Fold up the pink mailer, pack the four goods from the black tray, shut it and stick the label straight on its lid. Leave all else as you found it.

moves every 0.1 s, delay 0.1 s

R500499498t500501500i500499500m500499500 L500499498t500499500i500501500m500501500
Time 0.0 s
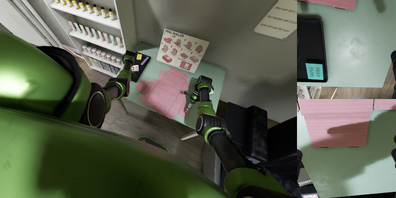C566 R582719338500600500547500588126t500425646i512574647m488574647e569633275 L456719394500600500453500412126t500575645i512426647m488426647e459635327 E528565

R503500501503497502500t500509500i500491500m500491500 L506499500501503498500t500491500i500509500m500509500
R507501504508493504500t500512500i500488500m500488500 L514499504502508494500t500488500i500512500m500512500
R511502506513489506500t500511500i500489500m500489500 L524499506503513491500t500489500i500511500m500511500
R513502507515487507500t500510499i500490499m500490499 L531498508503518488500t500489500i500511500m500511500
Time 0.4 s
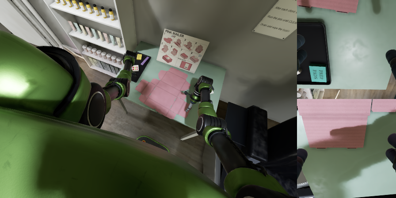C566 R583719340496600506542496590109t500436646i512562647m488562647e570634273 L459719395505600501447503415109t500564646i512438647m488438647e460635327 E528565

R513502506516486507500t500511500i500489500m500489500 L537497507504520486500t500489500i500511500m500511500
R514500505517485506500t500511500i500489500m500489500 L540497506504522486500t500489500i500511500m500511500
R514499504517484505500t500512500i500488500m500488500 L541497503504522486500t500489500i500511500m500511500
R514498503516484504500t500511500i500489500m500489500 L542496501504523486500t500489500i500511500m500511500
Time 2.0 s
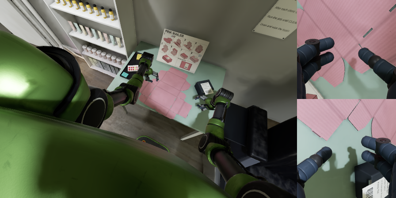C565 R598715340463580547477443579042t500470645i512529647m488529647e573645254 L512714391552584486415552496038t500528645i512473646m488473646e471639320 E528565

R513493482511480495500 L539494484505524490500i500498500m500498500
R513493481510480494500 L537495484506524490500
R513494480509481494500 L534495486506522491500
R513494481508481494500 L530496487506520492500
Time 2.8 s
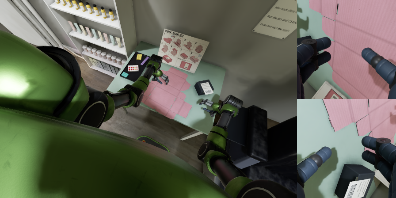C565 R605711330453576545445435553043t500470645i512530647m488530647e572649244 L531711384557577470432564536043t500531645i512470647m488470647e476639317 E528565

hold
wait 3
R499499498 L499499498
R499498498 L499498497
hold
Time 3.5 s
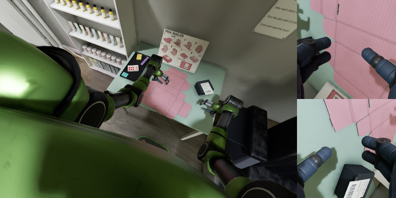C565 R605711330453576545445435553043t500470645i512530647m488530647e571649244 L531711384557577470432564536043t500531645i512470647m488470647e476640317 E528565

hold
R499499499
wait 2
B501501501
B505509504
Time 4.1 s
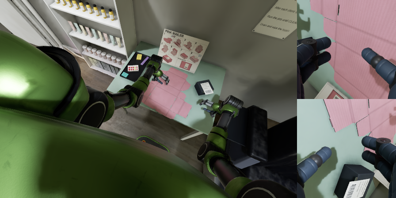C565 R605711330453576545445435553043t500470645i512530647m488530647e571649244 L531711383557577470432564536043t500531645i512470647m488470647e476640316 E528565

B512523508
B519535513
B523542517
B523543517
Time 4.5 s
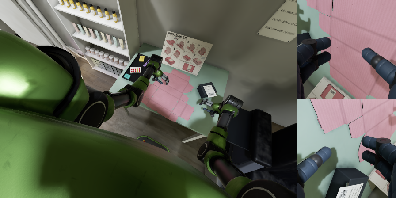C565 R604711332453576545445435553043t500470645i512530647m488530647e568649250 L530711385556577470432564536043t500531645i512470647m488470647e473639322 E528565

B520538514
B514526510
B506511505
hold
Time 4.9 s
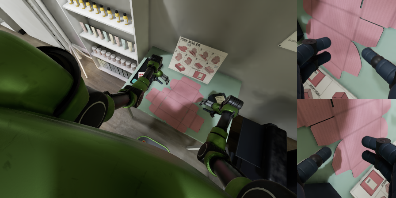C566 R606711328454577544445436554043t500470645i512530647m488530647e574649240 L533712381557576469433565536043t500531645i512470647m488470647e479640312 E529565

hold
hold
hold
hold
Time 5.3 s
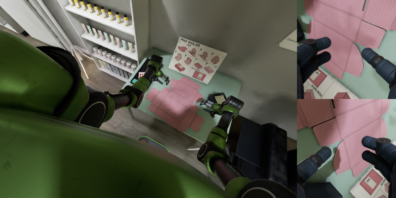C565 R605711331453576545445435553043t500470645i512530647m488530647e570649246 L531710384557577470432564536043t500531645i512470647m488470647e475640319 E528565

hold
hold
hold
hold
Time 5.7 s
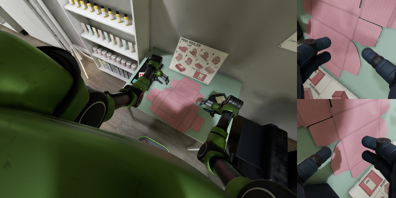C566 R606711329453576545445436553043t500470645i512530647m488530647e572649243 L532711383557576470433564536043t500531645i512470647m488470647e477640315 E528565

hold
hold
L499500501
hold
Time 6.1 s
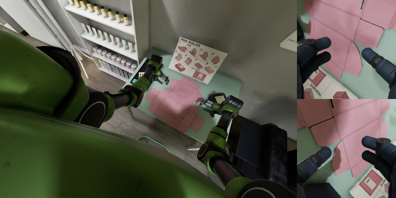C565 R605711330453576545445435553043t500470645i512530647m488530647e571649244 L531711384557577470432564536043t500531645i512470647m488470647e476640317 E528565

L499499499 E491498
E467494
E436488
E411483
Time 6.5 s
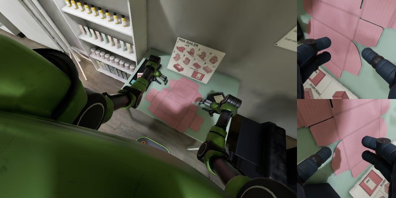C565 R601711334452576543443435551043t500470645i512530647m488530647e571649247 L525711384558577472431564533043t500531645i512470647m488470647e473640315 E526565

E405482
E420485
hold
hold
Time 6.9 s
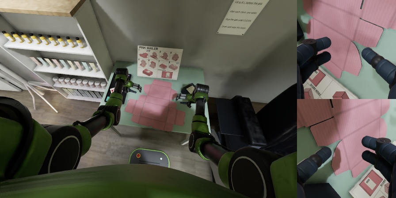C561 R558713363439576522428435526043t500470645i512530647m488530647e561650271 L468712383564577495424564506043t500531645i512470647m488470647e445641299 E505561

hold
hold
hold
hold
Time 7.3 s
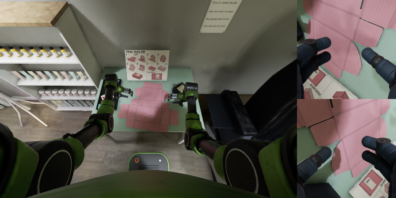C560 R547713367438576517427435521043t500470645i512530647m488530647e558650276 L456712379564577501423564500043t500531645i512470647m488470647e440641294 E500560

hold
R500500499 L500500499
R500506499e500506502 L500506499e500505502
R500515499e500515502 L500515499e500514502
R500523499e500523502 L500523499e500522502
R500527499e500527502 L500527499e500526502
R500525499e500527502 L500525499e500526502
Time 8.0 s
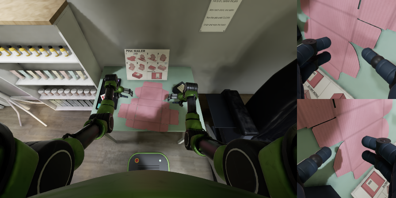C560 R547713368438576517427435521043t500470645i512530647m488530647e558651276 L456713379564577501423564500043t500531645i512470647m488470647e440642294 E500560

R500518499e500520502 L500518499e500519502
hold
hold
hold
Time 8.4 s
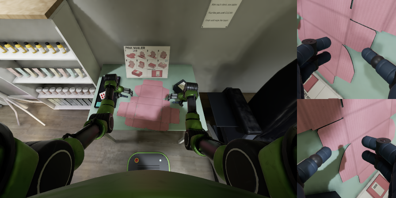C560 R547713367438576517427435521043t500470645i512530647m488530647e558650276 L456712379564577501423564500043t500531645i512470647m488470647e440641294 E500560

hold
hold
R500501499 L500501499
R500510500 L500510500
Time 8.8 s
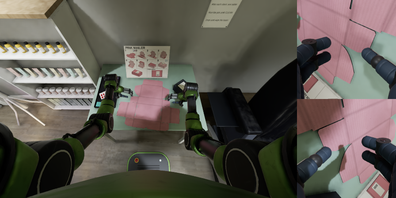C560 R547713368438576517427435521043t500470645i512530647m488530647e558650276 L456713379564577501423564500043t500531645i512470647m488470647e440641294 E500560

R500520500 L500520500
R500526500 L500526500
R500527500 L499527500
R500523500 L499523500
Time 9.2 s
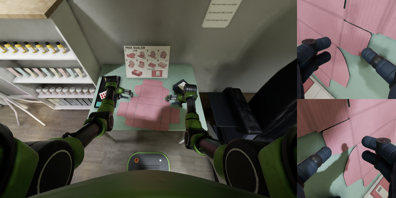C560 R547720368437576517427435521043t500470645i512530647m488530647e558650277 L457720380564576500424564500043t500531645i512470647m488470647e440639297 E500560

R500519499 L499519500
R500516499 L500516499
R500514499 L500513499
R500509499 L500509498
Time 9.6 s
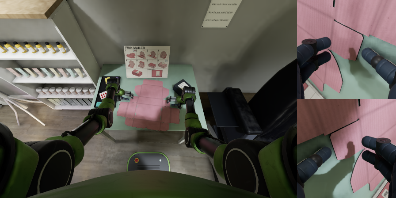C560 R547725368437576517427435520043t500470645i512530647m488530647e558649278 L456725380564576500424564500043t500531645i512470647m488470647e440638300 E500560

L500505498
Rt500497501 Lt500502501
R499503499t500496501 Lt500503501
Rt500495501 Lt500504501
R498502499500500500500t500494502 Lt500505502
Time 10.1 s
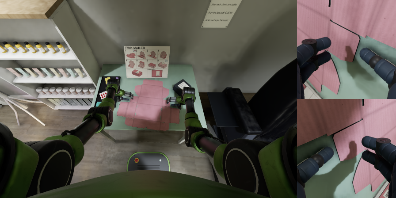C560 R547727369438576517426436520040t500473644i512530647m488530647e559649280 L456727381564577501423564500040t500528644i512470647m488470647e440636302 E500560

Rt500493502 L502501498t500506502
R495501496t500492502 L504500495t500507502
R491500494t500492502 L507499492
R488500490t500491502 L509500488t500507501
R487501488 L510500484t500507501
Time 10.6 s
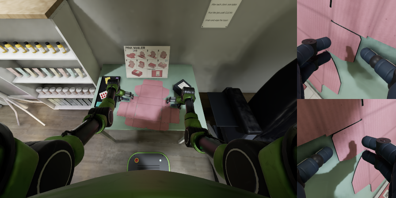C560 R547726368438577518426436520041t500471645i512530647m488530647e558649279 L457726380564577501423564500042t500529645i512470647m488470647e440637300 E500560

R489501487500498501500t500492501 L506501478499498499500t500507501
R491502487499496501500t500492501 L501501471499496499500
R492502485499493501500 L497501463499493499500
R493502484499491500500t500492501 L494502458500491500500
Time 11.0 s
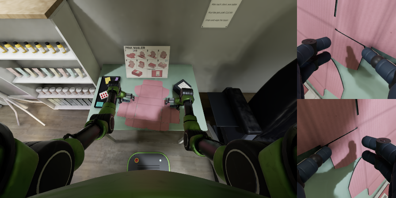C560 R543726365438577516426436518043t500469646i512530647m488530647e557651275 L458726374564577502423564498044t500531646i512470647m488470647e441645289 E500560

R493503484499491500500 L494502457500491500500
R494503485500492500500 L494502461500492499500
L496502472499495499500
R497503493499497501500 L498502483499497499500
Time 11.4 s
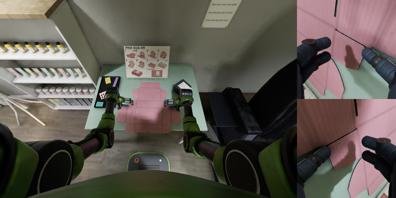C560 R542726362437577511424436512044t500469646i512530647m488530647e556651274 L457726363563577508423564492044t500531646i512470647m488470647e441650277 E500560

hold
hold
hold
hold
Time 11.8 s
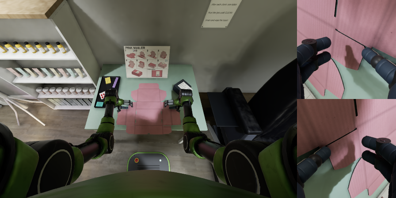C560 R541726361437577509424436510044t500469646i512530647m488530647e556651273 L456726360563577510424564490044t500531646i512470647m488470647e441652273 E500560

B496500500
B483501500
B468502500
Lt500508501 B457503499
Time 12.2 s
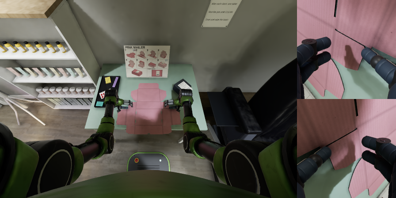C560 R541726360437577509424436510042t500470645i512530647m488530647e556651271 L456726359563577509424564490042t500529645i512470647m488470647e441652270 E500560

Rt500490501 B454503499
Lt500509501 B460502499
B475501500
Lt500504500
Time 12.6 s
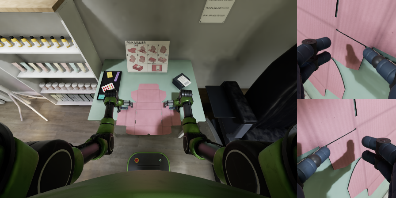C560 R541725362437577510424436510047t500465646i512530647m488530647e557652276 L457725361564576510424564490047t500534646i512470647m488470647e442652275 E500560

Rt500497501 Lt500502500
Rt500497501 L501504507t500502500
Rt500495501 Lt500503501
Rt500493501
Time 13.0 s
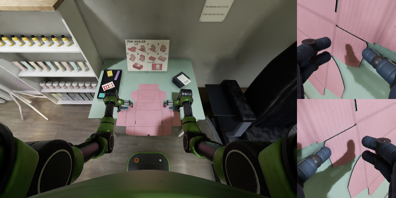C560 R541726360437577508424436511042t500471645i512530647m488530647e556651272 L456726359563577509424564489043t500530645i512470647m488470647e441652272 E500560

R499501495
hold
Rt500493502 Lt500505501
hold
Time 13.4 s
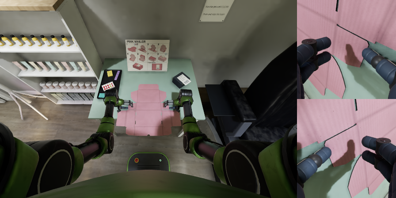C560 R541726360437577509424436510043t500469645i512530647m488530647e556652274 L456726360564577509424564490044t500531645i512470647m488470647e441652273 E500560

hold
R501493501500500500500 L498487502502502498500t500500501i500501500m500501500
R502487500500501500500t500492501 L495474506505504496500t500493499i500506499m500506499
R501484493501506501500 L492460514511507493500t500484495i500512497m500512497
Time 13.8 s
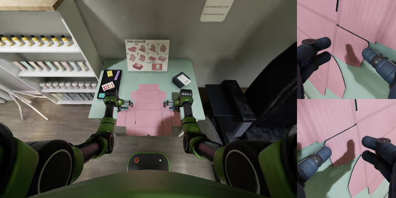C560 R541725360437577509424436511044t500469646i512530647m488530647e556652273 L456725360564576509424564490045t500532646i512470647m488470647e441652273 E500560

R497486483503511503500t500500499 L489453519516511489500t500479493i500515496m500515496
R491490468504517504500t500505499 L488449524520513486500t500504501i500497501m500497501
R485493456505521506500t500506499 L486448527522515485500
R479495445506524506500 L487452526521514486500
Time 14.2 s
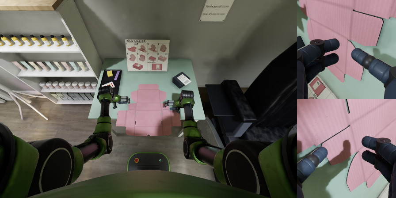C560 R540721355436575519427434518047t500466646i512530647m488530647e555655259 L453710366574566513433573510024t500520643i512479645m488479645e438651272 E500560

R474497437506527507500 L489459522518512488500
R471498432506528507500 L493472514512508492500
R469499430507529508500 L496484508507504496500
R468500430508530508500
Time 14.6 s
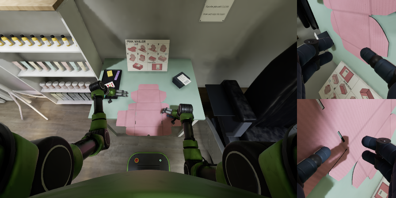C560 R532720336441569542439428533044t500468646i512530647m488530647e555655229 L451698373583554514444577532039t500529645i512473646m488473646e436650276 E500560

R468501431508531509500 L500498500
R472501437507529508500
R476502445507526508500
R479503452506523507500
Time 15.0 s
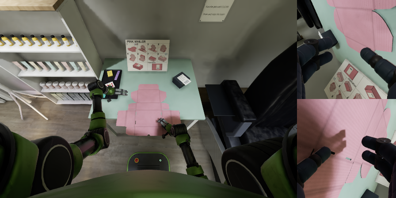C560 R522720317454561565458421544044t500468646i512530647m488530647e568647208 L450697374583553515445577533039t500529645i512473646m488473646e435650277 E500560

R481505457506521507500
R483506460505520507500
R484507462505519506500
R484508462505518506500
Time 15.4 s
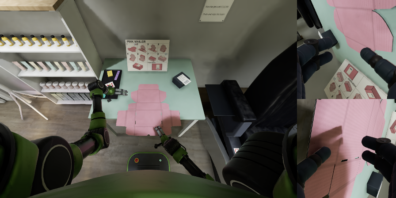C560 R517722305465554576472416547044t500468646i512530647m488530647e585644211 L450697374583553515445577533039t500529645i512473646m488473646e435650277 E500560

R484510463505518506500
R486510466504516505500
R490507477503511504500
R495503487
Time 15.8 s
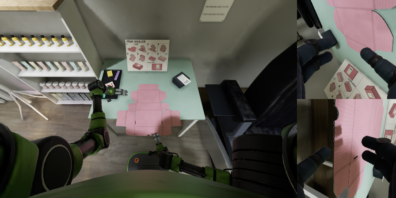C560 R512725292479548585487412546044t500468646i512530647m488530647e596646236 L450697374583553515445577533039t500529645i512473646m488473646e435650277 E500560

hold
hold
hold
hold
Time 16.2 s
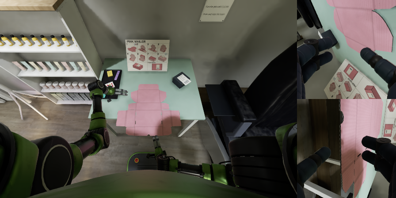C560 R511725291481547586490412546044t500468646i512530647m488530647e596646238 L450697374583553515445577533039t500529645i512473646m488473646e435650277 E500560

R500508498503500501500t500505500i500495500m500495500
R500516499506499501500
R500520502508499502500t500505500i500495500m500495500
R501518508509499502500t500505500i500495500m500495500
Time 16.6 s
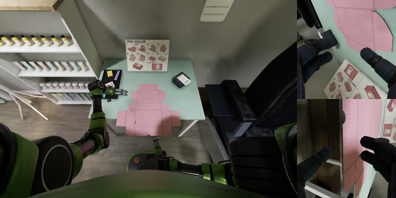C560 R511728291481544588491410543036t500472646i512526647m488526647e595647240 L450697374583553515445577533039t500529645i512473646m488473646e435650277 E500560

R500514515508499502500t500505500i500495500m500495500
R500510521507500501500t500505500i500495500m500495500 L500500499
R500507525t500505500i500495500m500495500 L500504499501500499500
R500503526t500505500i500495500m500495500 L501509500502501498500
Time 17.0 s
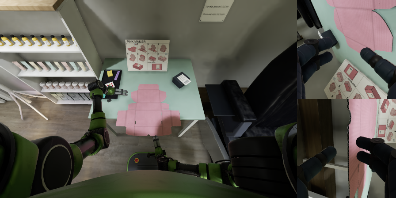C560 R511733296480535591492406535025t500478646i512521647m488521647e591648237 L450697374583553515445577533039t500529645i512473646m488473646e435650277 E500560

R501501519t500505500i500495500m500495500 L501514500504501497500
R501500511t500505500i500495500m500495500 L502517501504501496500
Rt500505500i500495500m500495500 L502519501505502496500
Rt500505500i500495500m500495500 L502521502505502496500
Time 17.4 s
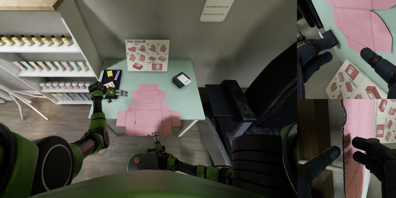C560 R511733302480534592492406534015t500483646i512516647m488516647e588649233 L451701375585550515448577536039t500529645i512473646m488473646e435650277 E500560

Rt500505500i500495500m500495500 L502523502506502496500
Rt500505500i500495500m500495500 L502525502506502495500
Rt500505500i500495500m500495500 L503526502506502495500
Rt500505500i500494500m500494500 L503526501506502495500
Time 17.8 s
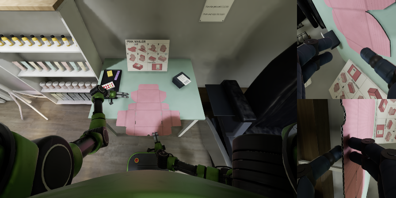C560 R511733302480534592492406534004t500489646i512510647m488510647e588649232 L451708375588545516453577542039t500529645i512473646m488473646e434649278 E500560

R500502502502500500500t500506497i500495498m500495498 L502524501506502496500
R501505504504501500500t500518490i500486493m500486493 L502522501506501496500
R501511504509501500500t500529481i500478487m500478487 L502520501505501496500
R501516502514501500500t500530479i500476486m500476486 L502518502504501497500
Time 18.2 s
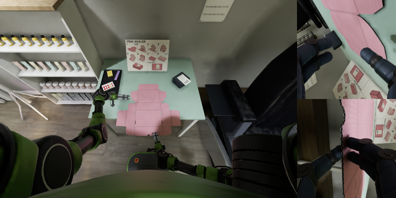C560 R511734303480533592492406532000t500491646i512508647m488508647e587649233 L452716376591539516458577548039t500529645i512473646m488473646e432647282 E500560

R501520501517500500500t500530479 L502516502504501497500
R500520501517500500500t500530480 L503514501503501498500
R500514501512499500500 L513509500
R499508500507500501500 L525504499
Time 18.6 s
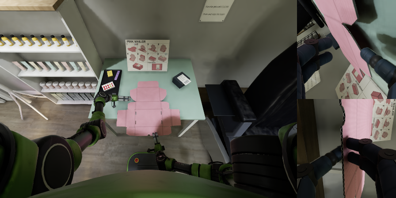C560 R512739304481515597492401514000t500492645i512507646m488507646e579653239 L453722377592535517462576552039t500529645i512473646m488473646e431645288 E500560

R500503499 L535501499501500500500
R500500499500500500500 L540500499
R500495499495500500500 L541499499
R500490498491500500500 L538499499
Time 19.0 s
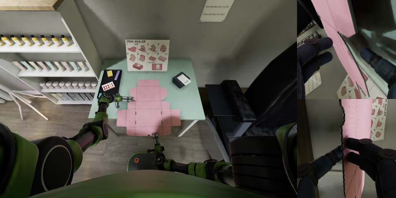C560 R511741304480510597493401509000t500492645i512507646m488507646e578653240 L462722377592535517462576553039t500529645i512473646m488473646e434646286 E500560

R500486498487500500500 L527499499
R500484498486500500500
R500483499485500500500 L506499499
R500483498486500500500
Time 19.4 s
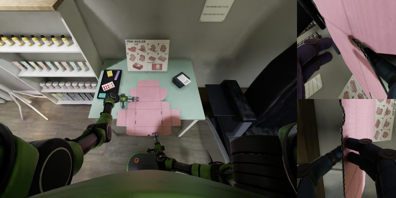C560 R511737304480522596493402521000t500492645i512507646m488507646e583651237 L472722377592535517462576553040t500530645i512473646m488473646e438647284 E500560

R500487498489500500500
Lt500499500
R499497499
hold
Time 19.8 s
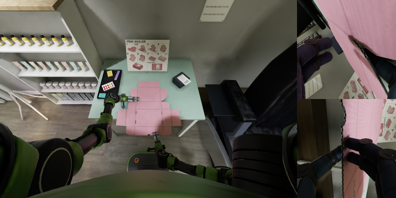C560 R511733303480534592493406533000t500492645i512507646m488506646e587649232 L472722377592534517462576553040t500530646i512473646m488473646e438647284 E500560

Lt500498500
hold
Rt500523486i500481491m500482491
Rt500508496i500493497m500494497
Rt500499500i500501500m500501500
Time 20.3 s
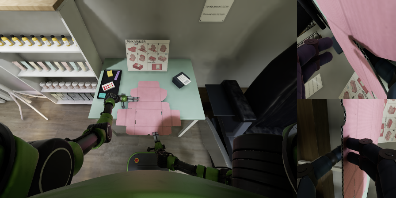C560 R511733303480534592493406533000t500491645i512507646m488506646e587649232 L472722377592534517462576553040t500529646i512473646m488473646e438647284 E500560

Rt500498500i500502500m500502500
Rt500498500i500503500m500503500
Rt500497499i500504500m500504500
Rt500488499i500514500m500514500
